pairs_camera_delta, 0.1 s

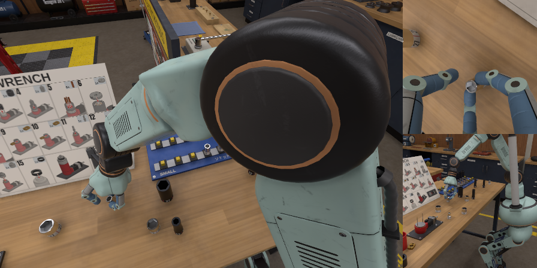R -264 184 544, -37 70 61, 87 2 50, 25, tips 0 -27 147, 15 8 145, -16 9 146. Base. Camera 565, 0 -66 -75

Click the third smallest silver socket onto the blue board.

position x=+2 y=-2 z=-1 rotation rx=-3.3 ry=-6.1 rz=+5.2 grip=-3 thumb thumb_x=+0 thumb_y=+0 thumb_z=+0 index index_x=-2 index_y=-1 index_z=-1 middle middle_x=+2 middle_y=-1 middle_z=-1 | base forward=+0 left=+0 turn_left=+0.0
